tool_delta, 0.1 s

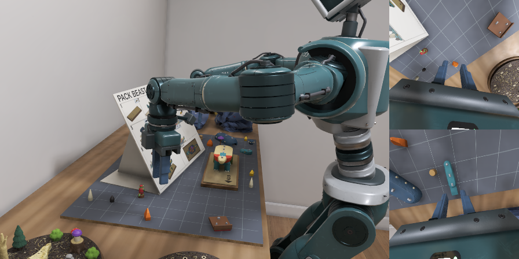R 26 406 1491, 0 100 -1, -99 0 12, 30. L -59 351 799, 1 100 0, 48 0 -88, 30. Base. Camera 461, 2 28 96, 100 -7 0

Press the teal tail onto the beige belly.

R499501504500500500500 L500500500
